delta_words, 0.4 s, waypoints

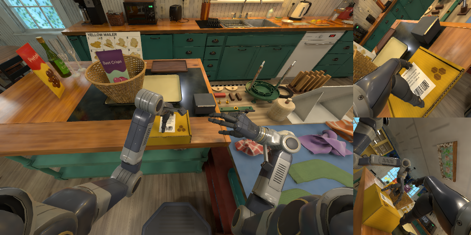R 161 402 301, -76 45 47, -52 -85 -2, 96, tips 15 -12 123, 24 106 124, 6 106 125, -10 40 66, -21 39 60. L -46 477 385, -3 100 -5, -26 -6 -96, 96, tips 15 12 123, 24 -106 124, 6 -107 125, -10 -40 66, -21 -39 60. Base. Head 0 49. Camera 577, 0 76 65, 100 0 0

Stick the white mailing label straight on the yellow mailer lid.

R near 1 tipaway 0t500500501i500500500m500501501r500500499l500500500 L left 26 down 4 tipaway 0t500500500i500500500m500500500l501500499 B500500500 E500500
